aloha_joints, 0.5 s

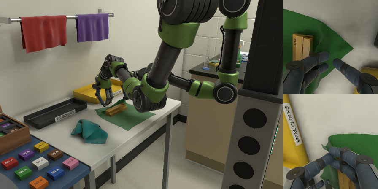R joints -17 -9 113 -30 -42 -146, 553 -132 59, 47 0 -88, -88 9 -47, 0, tips 0 -3 142, 12 6 145, -12 4 144. L joints -28 22 82 -20 -69 -149, 609 -20 43, 0 0 -100, 100 3 0, 6, tips 0 12 145, 12 -11 147, -12 -11 147. Torso joints 660. Base. Camera -188 822 549, 52 -77 -37, -83 -56 2
[-0.489, 0.383, 1.438, -0.352, -1.207, -2.598, 0.05, 0.000, 0.012, 0.145, 0.012, -0.011, 0.147, -0.012, -0.011, 0.147, -0.303, -0.159, 1.978, -0.521, -0.725, -2.550, 0.00, 0.000, -0.003, 0.142, 0.012, 0.006, 0.145, -0.012, 0.004, 0.144, 0.660, 0.000, 0.000, 0.000]

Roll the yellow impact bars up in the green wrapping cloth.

[-0.507, 0.348, 1.510, -0.352, -1.248, -2.604, 0.22, 0.000, 0.025, 0.145, 0.012, -0.023, 0.146, -0.012, -0.023, 0.147, -0.304, -0.159, 1.978, -0.521, -0.725, -2.550, 0.00, 0.000, 0.004, 0.138, 0.012, -0.002, 0.141, -0.012, -0.002, 0.141, 0.660, 0.000, 0.000, 0.001]
